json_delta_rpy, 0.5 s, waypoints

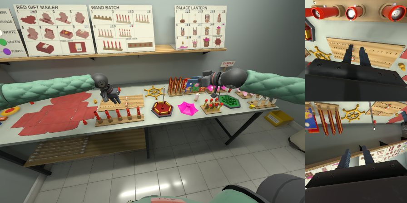R 650 -330 303, 78 46 -42, -51 86 0, 36. L 729 161 114, 16 -23 -96, 23 95 -19, 21. Base. Camera 143 -14 614, 74 -11 -67, -15 -99 0

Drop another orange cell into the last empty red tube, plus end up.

{"right": {"position": {"x": 0.4, "y": -1.1, "z": -1.6}}, "left": {"position": {"x": 64.1, "y": -45.5, "z": -42.1}, "rotation": {"roll": 18.5, "pitch": 31.7, "yaw": 14.6}}, "base": {"forward": 0.0, "left": 0.1, "turn_left": 0.0}}
